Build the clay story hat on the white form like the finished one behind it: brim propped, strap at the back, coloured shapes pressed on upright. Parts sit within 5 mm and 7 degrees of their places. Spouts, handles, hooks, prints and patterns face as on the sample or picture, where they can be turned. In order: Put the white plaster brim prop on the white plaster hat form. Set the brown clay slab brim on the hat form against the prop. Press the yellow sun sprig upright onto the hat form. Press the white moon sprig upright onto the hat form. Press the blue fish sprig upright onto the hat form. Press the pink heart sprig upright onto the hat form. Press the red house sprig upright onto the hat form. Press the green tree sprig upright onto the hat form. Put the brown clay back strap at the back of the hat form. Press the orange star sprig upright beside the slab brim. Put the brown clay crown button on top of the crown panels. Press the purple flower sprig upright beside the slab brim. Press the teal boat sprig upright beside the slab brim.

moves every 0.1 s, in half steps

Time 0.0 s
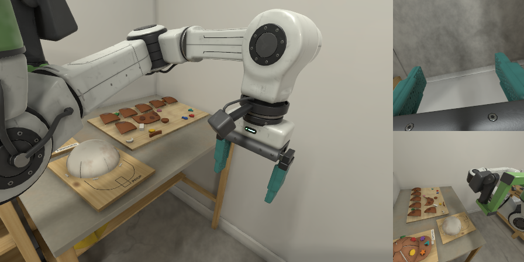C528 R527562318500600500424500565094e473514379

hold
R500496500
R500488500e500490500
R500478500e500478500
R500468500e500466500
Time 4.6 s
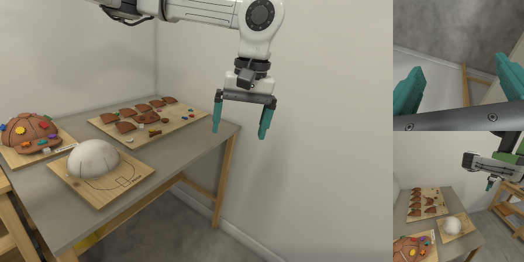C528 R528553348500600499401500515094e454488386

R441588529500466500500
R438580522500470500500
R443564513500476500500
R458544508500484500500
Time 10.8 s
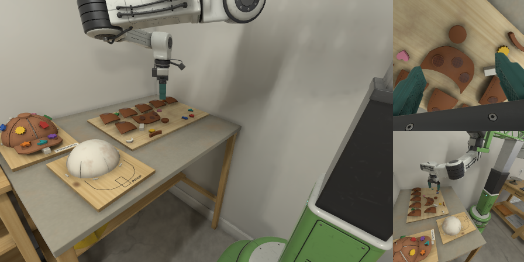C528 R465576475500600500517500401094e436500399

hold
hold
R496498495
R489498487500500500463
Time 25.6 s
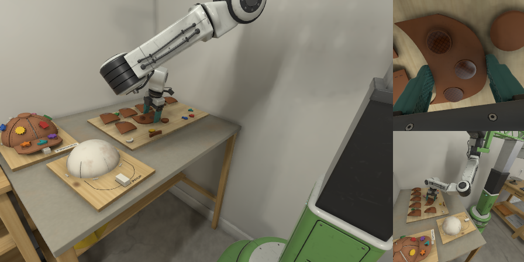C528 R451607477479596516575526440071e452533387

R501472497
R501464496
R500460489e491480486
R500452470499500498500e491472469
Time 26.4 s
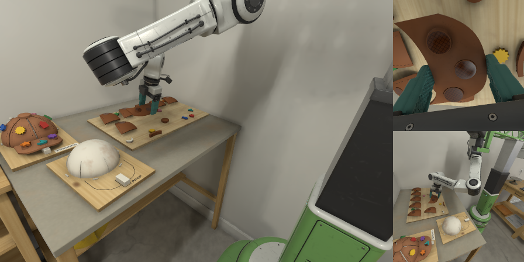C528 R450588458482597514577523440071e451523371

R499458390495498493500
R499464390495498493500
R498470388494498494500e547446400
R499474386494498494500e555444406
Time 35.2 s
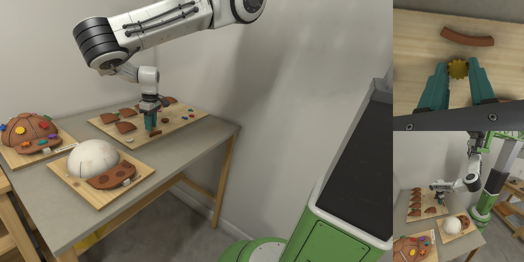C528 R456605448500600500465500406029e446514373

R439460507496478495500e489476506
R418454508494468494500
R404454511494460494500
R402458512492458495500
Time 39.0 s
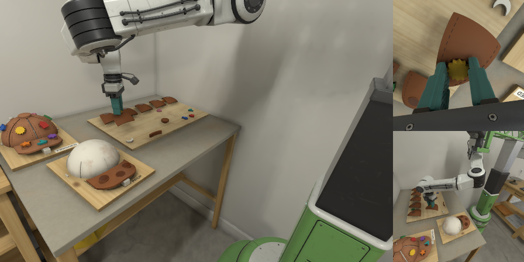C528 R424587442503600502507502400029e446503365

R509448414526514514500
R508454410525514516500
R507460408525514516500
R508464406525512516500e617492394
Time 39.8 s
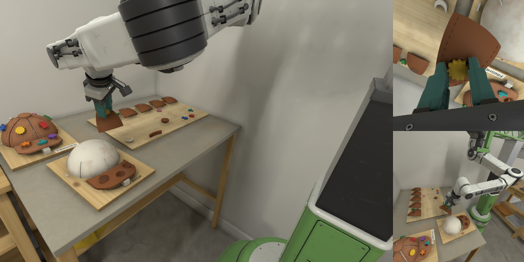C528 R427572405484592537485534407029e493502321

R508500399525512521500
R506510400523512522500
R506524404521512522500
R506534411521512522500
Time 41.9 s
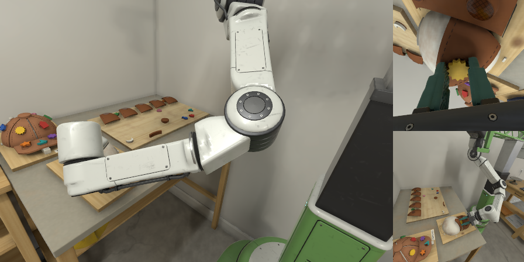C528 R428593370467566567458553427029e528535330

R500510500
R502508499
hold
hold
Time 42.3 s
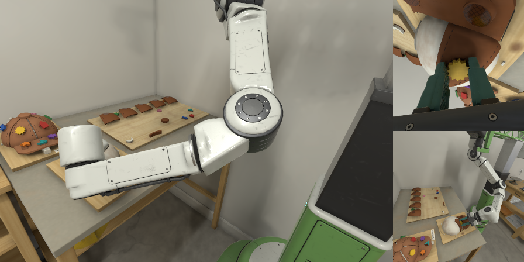C528 R429595370467566567458553427029e528536330

hold
R500500500500500500512
hold
hold
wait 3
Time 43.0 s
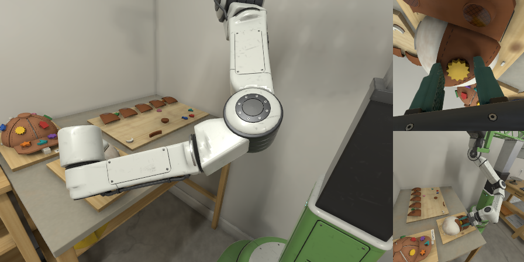C528 R429595370467566567458553427041e528536330

R499498498
R504492492
R510486488e509484490
R523480487499498496500
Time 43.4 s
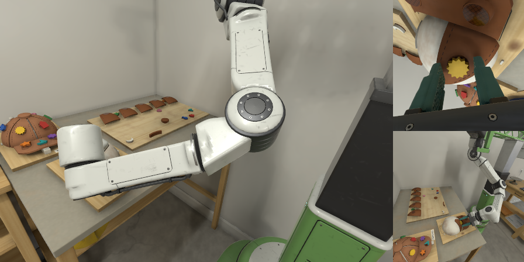C528 R429594368467566567458553427041e529535329

R535476492496492489500
R548476498494484479500
R556476501491476469500
R565476502487470464500
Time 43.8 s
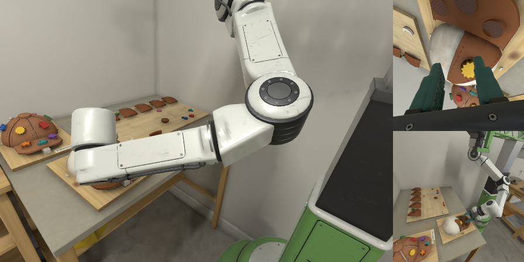C528 R439589368470574561474555420041e536526324

R572474504486466460500
R577474506484462461500
R577476506485460463500e514406469
R577476506483458466500e510410475
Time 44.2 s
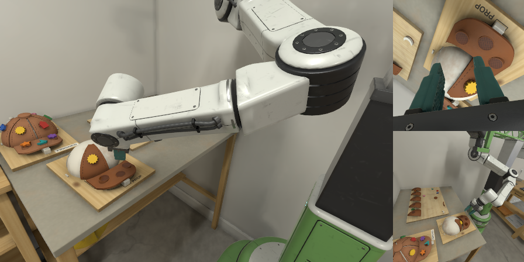C528 R454584369478587544511547412041e542508318

R575478507481458466500e504424482
R569482507481460471500e502444489
R560488506485466476500e504460492
R544494503490474484500e503474497
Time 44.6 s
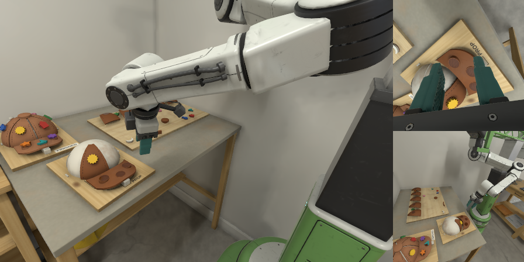C528 R469580370486595527543530415041e543495315

R529496502492484490500
R513498502496492495500
hold
hold
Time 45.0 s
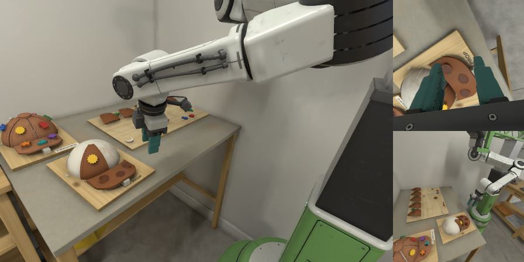C528 R472580370489597523551525418041e543493315

hold
hold
hold
B506505494
B515515483
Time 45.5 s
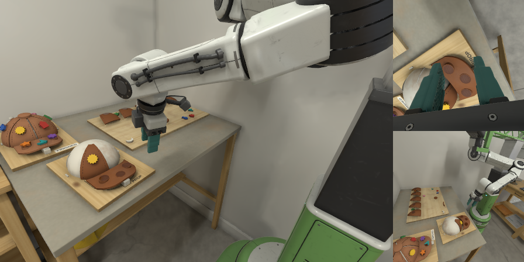C528 R472580371489597523551525418041e542493315

B525525471
B533532463
B538535458
B540537455
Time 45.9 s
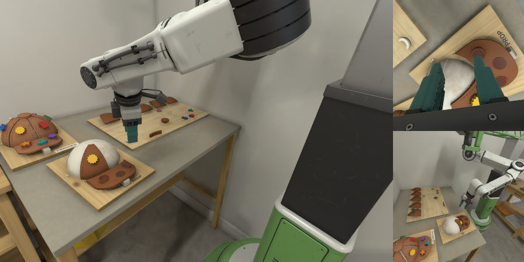C528 R453580385492597524540525412041e519493319

B538536456
B533532461
B526525470
B517516481
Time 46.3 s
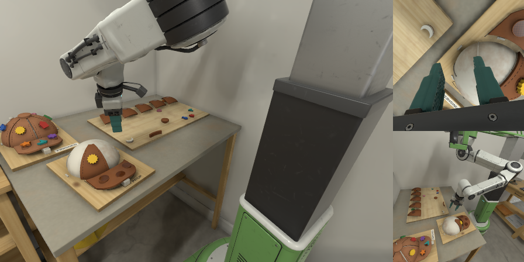C528 R438580398495597525530525408041e496493327

hold
hold
R503498501 B500500500
R499498510500502500500
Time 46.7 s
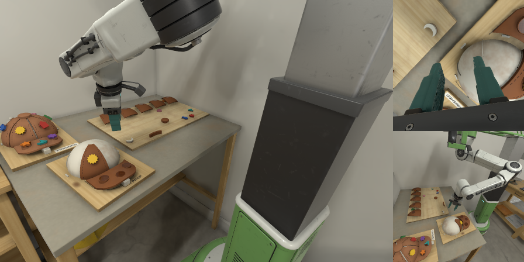C528 R438580399495597525530525408041e493493328

R502500521498508501500
R504510531493520504500
R503524541487536506500
R503536548483552507500
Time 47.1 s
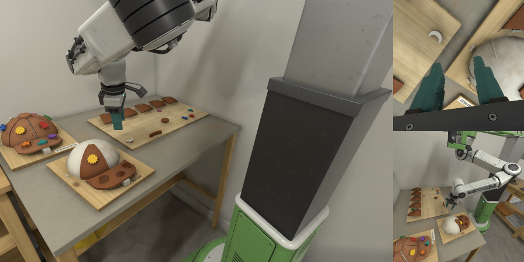C528 R438583406496598520511520403041e484495329

R506544552481564508500
R504548553480568506500
R504548553481568503500
R505544550482564502500
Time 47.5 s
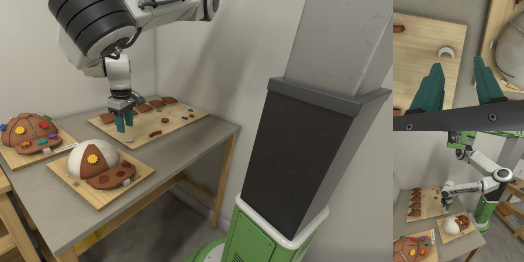C528 R439593417499600507463506407041e460501338

R504534543486554500500
R502522532490538499500
R502510521493524500500
R502502511497512499500
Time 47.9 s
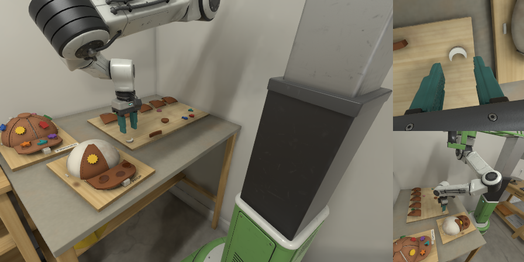C528 R440597424500600500440500420041e445504348

hold
R500500500500500500500
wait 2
R498512501500496500500
R498526501500494500500
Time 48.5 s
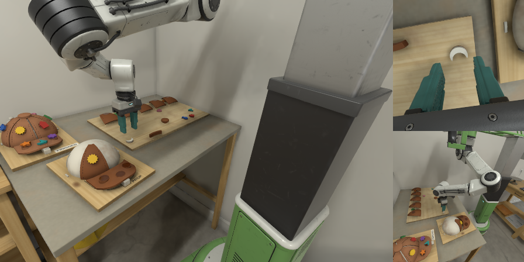C528 R440598424500600500440500420041e444505349

R498542501500494500500
R500548500500494500500
R500544500
R500534500
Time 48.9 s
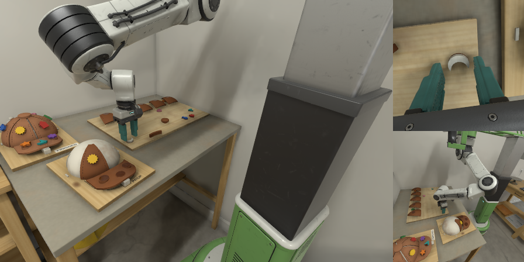C528 R439608424500600500444500417041e445511350

R500518500
hold
hold
R501498502500500500460
hold
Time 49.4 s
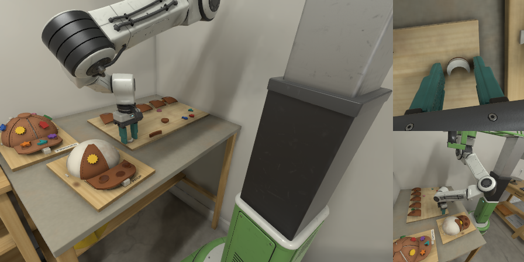C528 R439610424500600500444500417041e446513351

R500500500
hold
hold
hold
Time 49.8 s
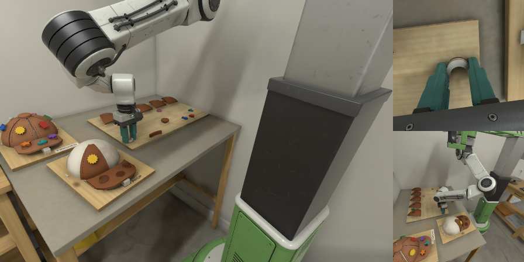C528 R439610424500600500444500417028e446513351

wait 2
R496494508500502500500
R486488519499508498500
R470480534499524498500
R458472549498542497500
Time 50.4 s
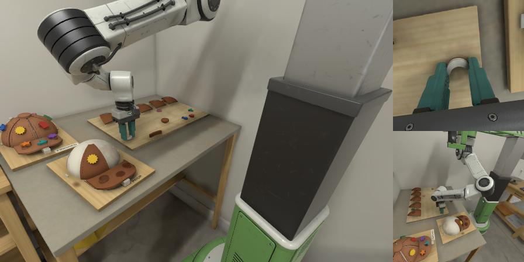C528 R436608428501600500437500422028e441512354

R446468563498560497500
R438466573499572496500
R432466579498578494500
R434466581500578493500e430460593
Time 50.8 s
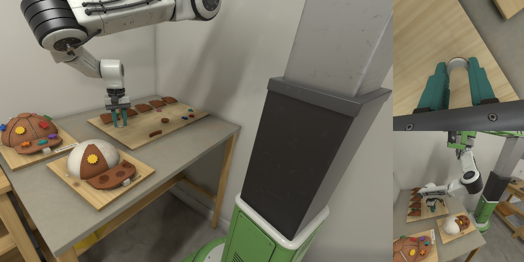C528 R425602440503600498411502454028e423504371

R434468581500578493500e441466592
R432470579501578494500e452472587
R431472580502578492500e461482586
R432474579503576491500e469486583
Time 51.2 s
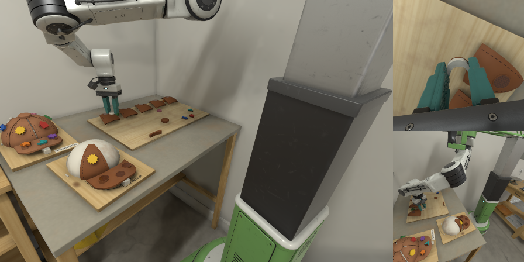C528 R409595459507600494402508516028e413498390

R440480572504570492500e478496575
R449486561504560495500
R464492543502544496500
R477496527501528497500
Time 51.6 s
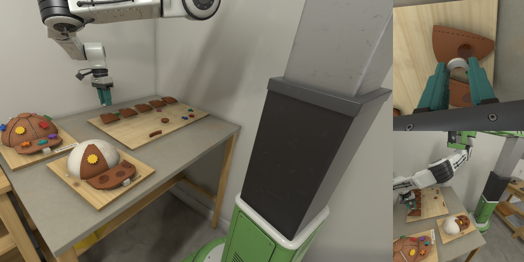C528 R398591472510599493418512556028e409498404

R489498512
hold
hold
R501512497
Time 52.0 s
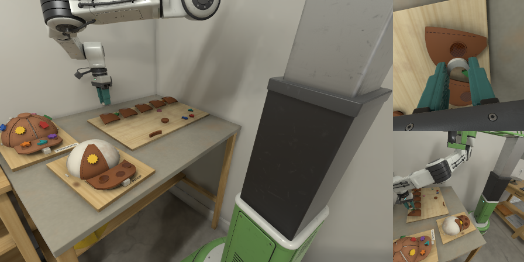C528 R397591474510599492421512560028e409498406

R501526494500502500500
R503542493
R503548493
R504544495e505522504
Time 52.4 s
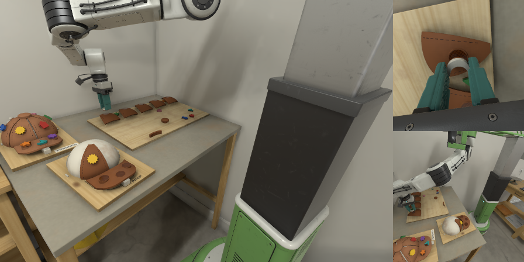C528 R397599473510599492422512561028e410503406

R502532496e503514505
R502522499e502510503
R502520499
R503524498
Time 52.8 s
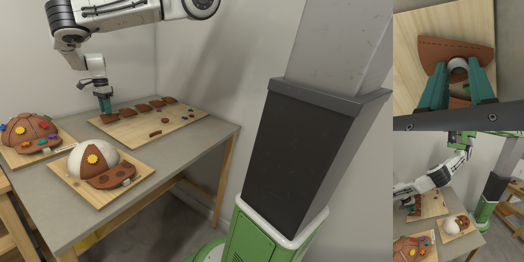C528 R397603472510599492422512561028e410505407

R503528498
R503520498
R502506499
R500486500
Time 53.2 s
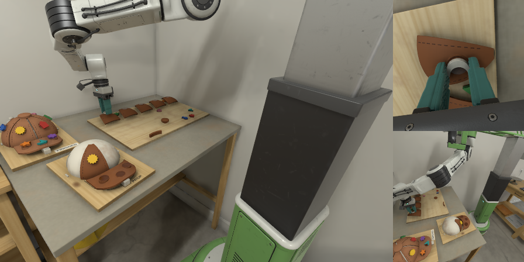C528 R398603472510599492422512561028e410505407

R500470500
R500462500
R499468498
R500482500
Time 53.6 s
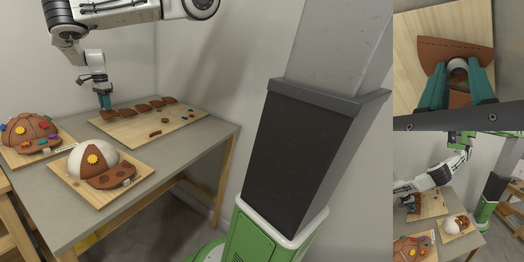C528 R398598472509599492422512561028e409502405

hold
hold
hold
R501494487500496500500e499488491
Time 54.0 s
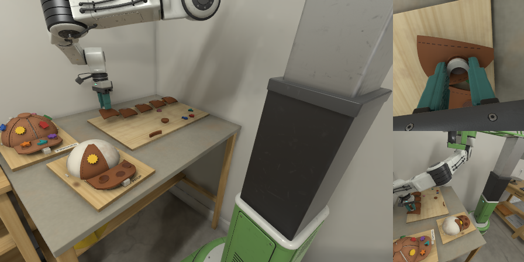C528 R398596472510599492422512561028e409501405

R502490477500490500500
R501486466498474497500
R502486460496458493500
R500484450493442493500
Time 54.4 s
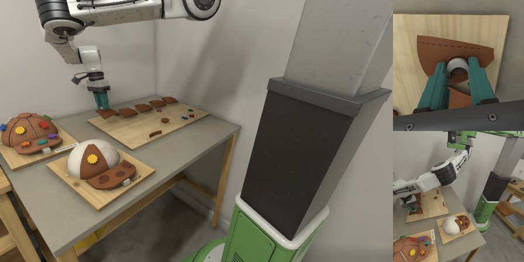C528 R398594465514599493410515541028e410499399

R502484446489432491500e512494453
R503486443486428490500e511492459
R503486443484428491500e510490462
R502486441482428491500
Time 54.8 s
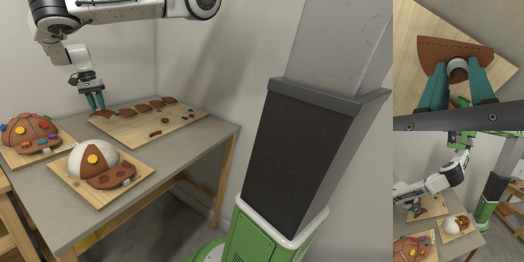C528 R398591453524597493403523489028e413498390

R502486441482428491500
R502488441479430490500
R504488442476430489500e514494467
R503490443474430491500e512488471
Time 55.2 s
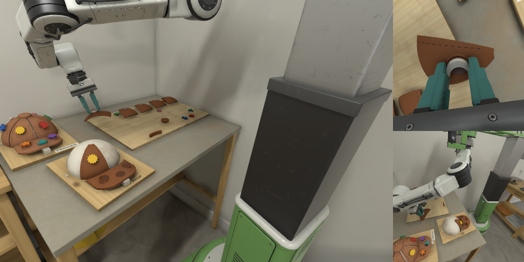C528 R399588440534594493424523439028e416497381

R502490441473430492500e513488469
R502488441472432490500e513490472
R504488442469434490500e512488475
R504490442467434491500e510492479
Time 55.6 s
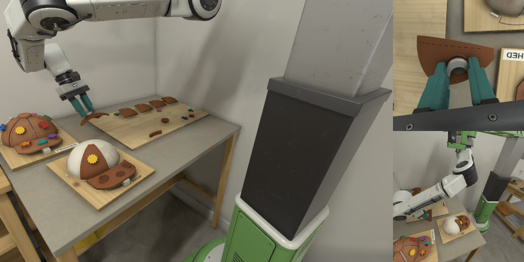C528 R399586428544589493465510407028e418495376

R503490443466434489500e509492482
R503492440464434490500e509492482
R503492440463436491500e509492482
R504492442462438490500e509494484
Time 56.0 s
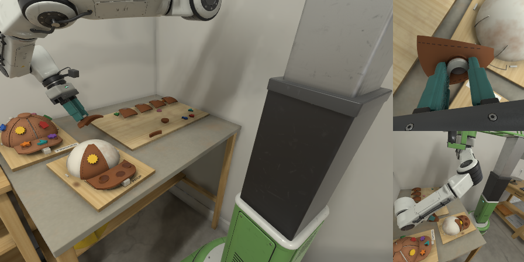C528 R400585416554584494511485402028e421493372

R503492443459438489500
R503494443457440490500e513512484
R504494442457440490500
R506496441454442490500
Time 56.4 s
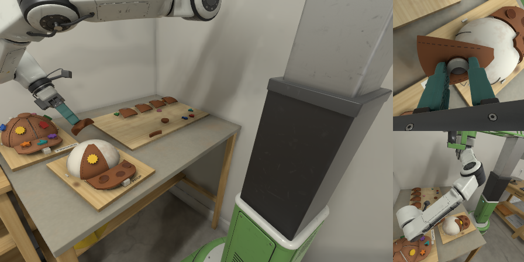C528 R401583403563578495549456425028e423495368

R506496441452444489500
R504498442450444490500
R507500442450446490500
R508502447456452491500
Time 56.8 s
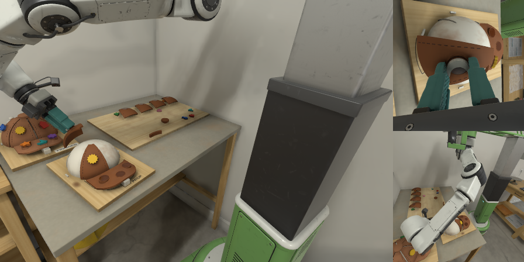C528 R402583392570572495565434464028e424496367

R507502457461460492500e507516496
R506502469472472494500e505516497
R505502482482484495500
R502502492492494498500
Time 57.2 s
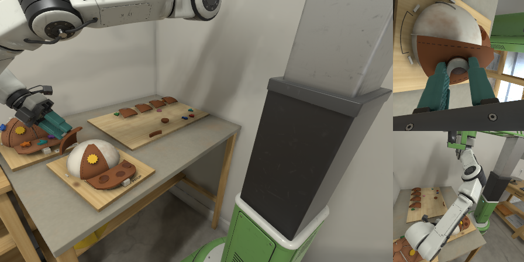C528 R403584385574567496567426495028e425499367

R501500497497498499500
hold
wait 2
R500508500
R501518502
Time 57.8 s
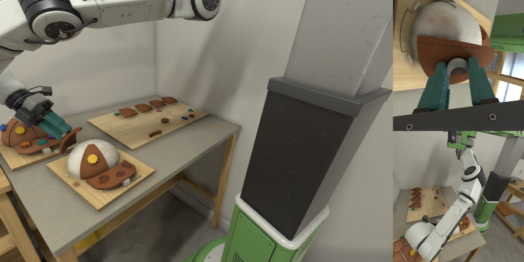C528 R403585385574567496567426495028e425499367

R501530502498500501500
R503536501
R507534500
R510526501
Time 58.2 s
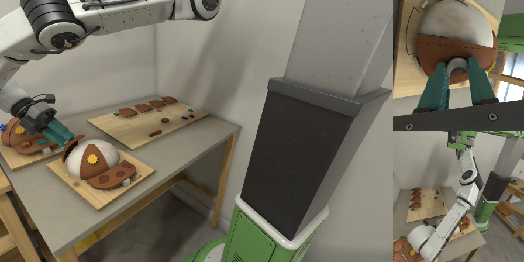C528 R404592385574567495567426496028e425504369

R510518501
R507512500
R502508499
R498508501
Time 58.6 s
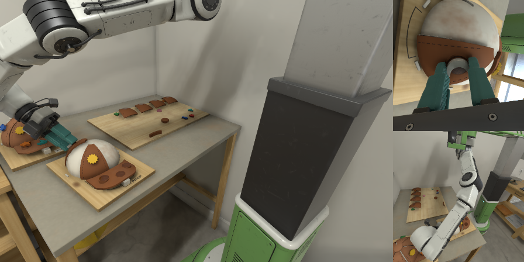C528 R405595385574567495567426496028e425506369

hold
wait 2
R500500500500500500512
hold
hold
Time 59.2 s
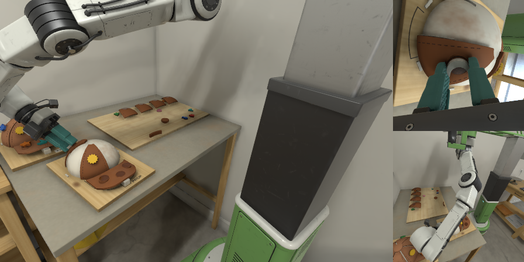C528 R405595385574567495567426496028e425507370

hold
hold
hold
R500498500
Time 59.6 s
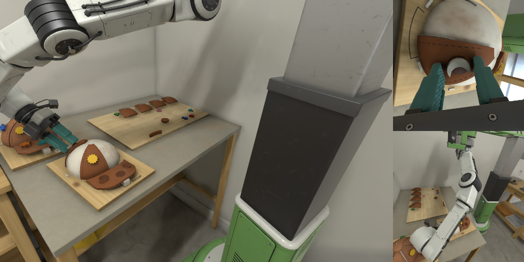C528 R405595385574567495567426496040e425507370

R493492500
R487484502501500502492
R492470506504502502500
R503456512507506503500
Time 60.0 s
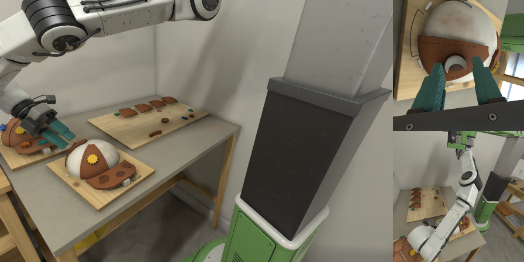C528 R403592386573568495568427494038e425505369

R516438523514514507500
R527426537522522512500
R543426553526526514500
R553438565529528514500
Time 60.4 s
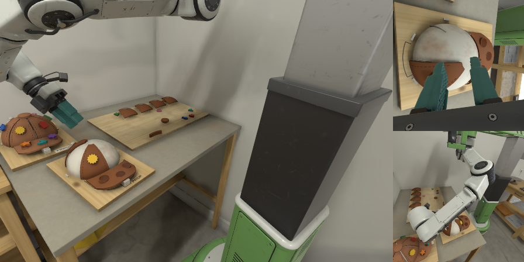C528 R410577395566575495571436472032e430493359

R562454574529530514500e527462465
R568468580527530515500
R573484584526532514500
R573496584524532515500
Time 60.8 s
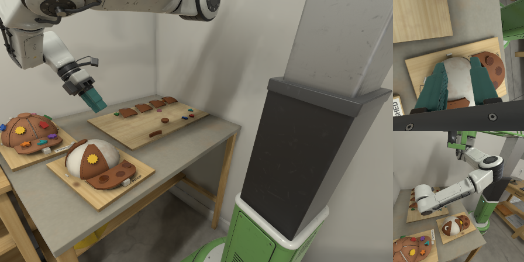C528 R424571412556583496567451444032e434488353

R573504584524534515500e498512504
R574510583524534515500e492516510
R573518581522534514500e483524521
R571522580520534516500e475530531
